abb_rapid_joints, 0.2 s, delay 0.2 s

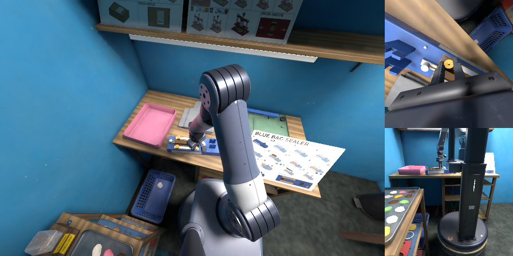R joints -39 49 105 -1 26 -17, 356 234 867, 0 -1 -100, -83 55 -1, 22. Torso joints 591. Base. Head 14 56. Camera 10 172 1605, 54 14 -83, 24 -97 0
MoveAbsJ [-38.5,49.4,104.7,-0.9,25.9,-17.0], vmax, fine, tool0;
g_MoveTo 22.1;
Set_torso [591.4];
Set_base [0.0,0.0,0.0];
Set_head [14.1,56.0];

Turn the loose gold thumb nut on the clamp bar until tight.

MoveAbsJ [-38.5,49.4,104.6,-0.4,25.7,38.1], vmax, fine, tool0;
g_MoveTo 0.1;
Set_base [-0.2,0.0,0.0];
